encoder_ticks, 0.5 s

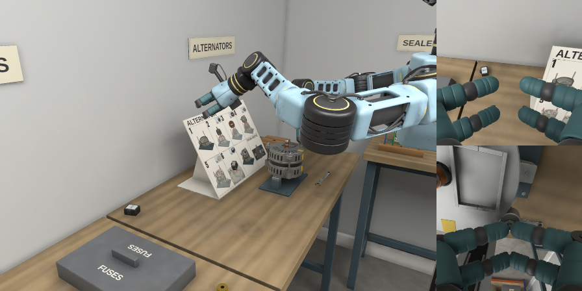R joints 68 33 -75 100 80 -101 144, 424 -108 142, -16 -3 -99, 19 -98 0, 0, tips 19 -8 109, 19 9 109, -19 5 108, -19 -5 108. L joints 76 62 -65 108 -134 70 -36, 628 299 331, 79 9 -61, 12 -99 0, 18, tips 19 17 109, 19 -17 109, -19 -18 109, -19 17 108. Torso joints 787. Base. Camera 83 1064 565, 50 -79 -34, -84 -54 0
2823,2424,1191,3188,2959,899,3685,0,19,-8,109,19,9,109,-19,5,108,-19,-5,108,2907,2751,1303,3279,521,2844,1637,18,19,17,109,19,-17,109,-19,-18,109,-19,17,108,787,0,0,2048

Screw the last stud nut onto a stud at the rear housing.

2885,2420,1108,3212,2894,899,2973,15,19,-16,109,19,15,109,-19,13,108,-19,-13,107,2907,2752,1303,3281,521,2845,1638,18,19,17,109,19,-18,108,-19,-18,109,-19,17,109,787,0,0,2048
